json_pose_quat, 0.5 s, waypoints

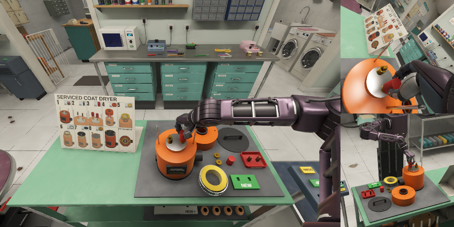R 485 -88 230, 2 -3 -100, 86 52 0, 22, tips 13 21 105, 20 55 105, 5 56 105, -9 36 47, -18 35 43. Base. Camera 135 -9 653, 75 -6 -66, -8 -100 0
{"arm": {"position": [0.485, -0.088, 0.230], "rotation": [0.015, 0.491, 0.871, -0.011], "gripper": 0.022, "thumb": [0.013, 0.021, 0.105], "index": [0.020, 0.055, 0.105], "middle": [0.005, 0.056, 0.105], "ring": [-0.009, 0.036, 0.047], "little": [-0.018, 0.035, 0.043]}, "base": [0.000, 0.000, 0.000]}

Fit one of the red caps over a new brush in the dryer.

{"arm": {"position": [0.485, -0.088, 0.212], "rotation": [0.010, 0.491, 0.871, -0.002], "gripper": 0.007, "thumb": [0.015, 0.044, 0.097], "index": [0.018, 0.044, 0.102], "middle": [0.005, 0.045, 0.101]}}
